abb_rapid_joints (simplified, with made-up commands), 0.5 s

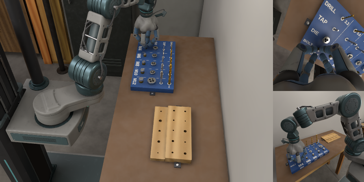R joints -30 -31 23 91 0 66 162, 396 446 58, 0 0 -100, -17 -99 0, 17, tips 0 -19 158, 18 0 157, 0 18 158, -18 0 158. Torso joints 546. Base. Camera 510 -789 980, -9 70 -71, 99 12 -2
MoveAbsJ [-30.4,-31.5,22.9,91.4,-0.4,65.9,161.9], v10, fine, tool0;
g_MoveTo 17.5;
Set_thumb [0.0,-18.5,157.7];
Set_index [18.1,0.0,157.4];
Set_middle [0.0,18.0,157.7];
Set_ring [-18.2,0.0,157.8];
Set_torso [545.7];
Set_base [0.0,0.0,0.0];

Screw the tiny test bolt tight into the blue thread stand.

MoveAbsJ [-25.4,-38.4,24.8,88.7,0.3,66.7,105.4], v60, fine, tool0;
g_MoveTo 17.2;
Set_thumb [0.0,-17.6,157.7];
Set_index [18.7,0.0,157.7];
Set_middle [0.0,18.2,157.7];
Set_ring [-18.8,0.0,158.2];
